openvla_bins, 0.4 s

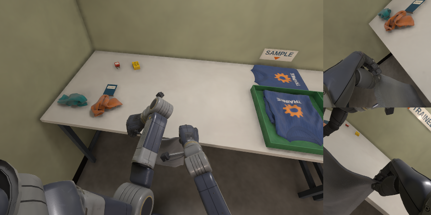R 92 133 727, -2 30 95, -3 -95 30, 0, tips 15 38 125, 20 51 126, 3 49 126, -12 47 122, -28 49 110. L -109 106 751, 0 64 76, 97 18 -15, 0, tips 14 -44 122, 21 -57 125, 4 -57 125, -13 -53 122, -27 -53 109. Base. Head 10 50. Camera 791, 0 -64 -77

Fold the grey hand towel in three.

131 139 161 118 131 130 0 128 128 128 128 128 128 128 128 128 128 128 128 128 128 128 128 139 161 129 132 131 0 128 128 128 128 128 128 128 128 128 128 128 128 128 128 128 128 128 128 128 128
